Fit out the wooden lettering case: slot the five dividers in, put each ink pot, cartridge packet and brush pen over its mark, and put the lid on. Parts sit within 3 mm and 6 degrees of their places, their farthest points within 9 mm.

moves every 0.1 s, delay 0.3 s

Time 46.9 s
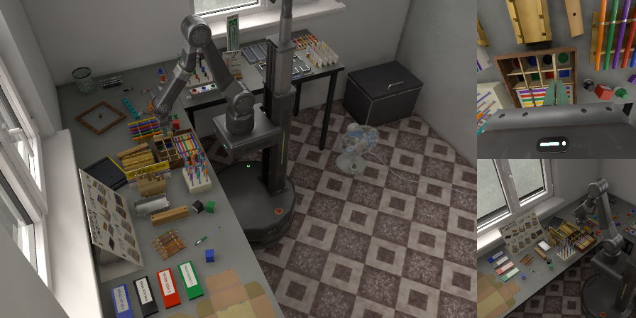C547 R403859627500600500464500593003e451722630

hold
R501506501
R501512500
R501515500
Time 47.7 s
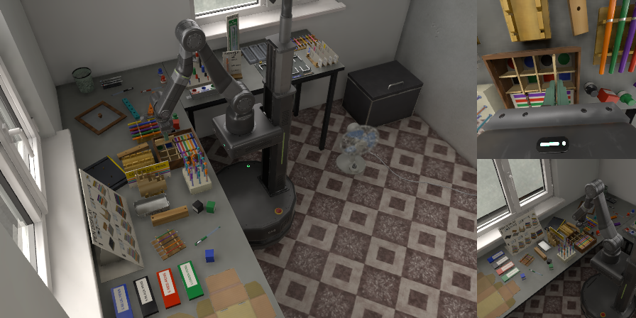C547 R403866626500600500463500593003e445725627

R501516501
R500514501
R500512500
R501510500
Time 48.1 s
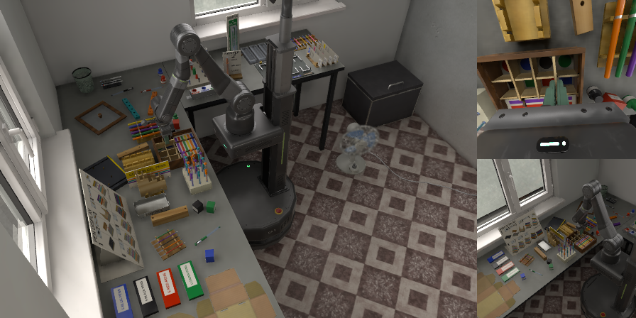C547 R403872626500600500463500593003e440729625

R501507500
R501508500
hold
hold
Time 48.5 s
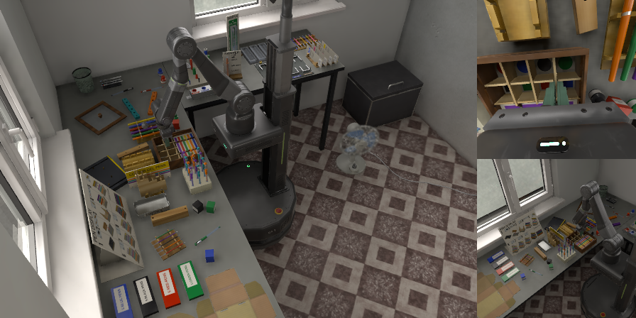C547 R403875626500600500463500593003e437731624

R501504500
R501501500499500500511
R501500500
hold
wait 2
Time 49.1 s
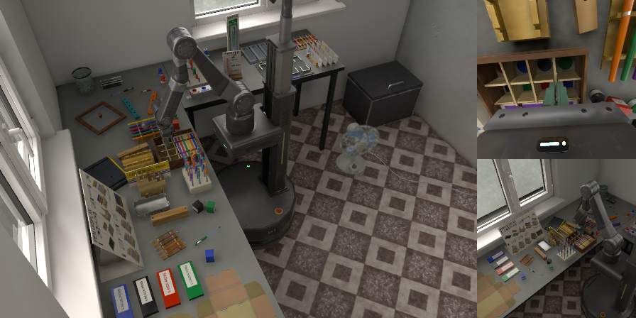C547 R403875626500600500463500593004e438731624

hold
R500489500
R500479503
R498472516
R496472532500499500519
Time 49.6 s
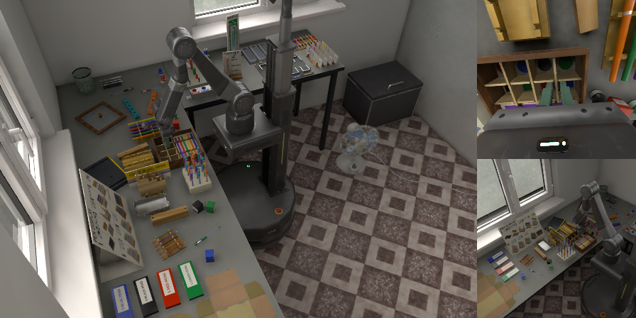C547 R403875626500600500463500593014e439730625

R494480545500498500500
R493490553500497500500
R492496556501497500500
R492497557501497500500
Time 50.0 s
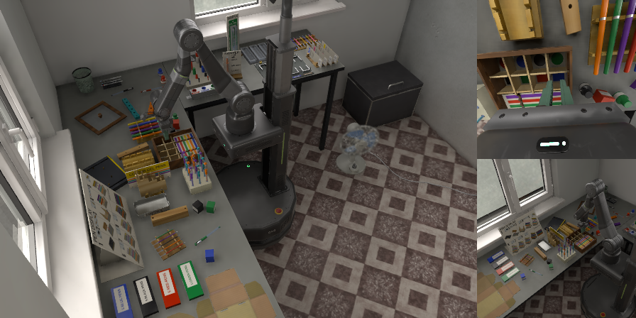C547 R402864636500600499462501593014e446723635

R492498557501497500500
R492499557501497500500
R492499557501497500500
R491499557501497500500
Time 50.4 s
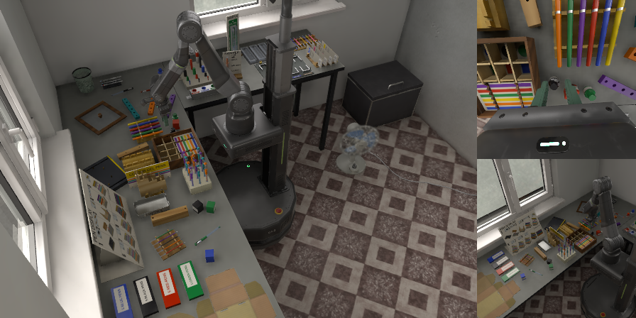C547 R398862659500600499458501591033e443724648

R492499557501497500500
R492499557501497501500
R492499556500497501500
R492499556500497500500
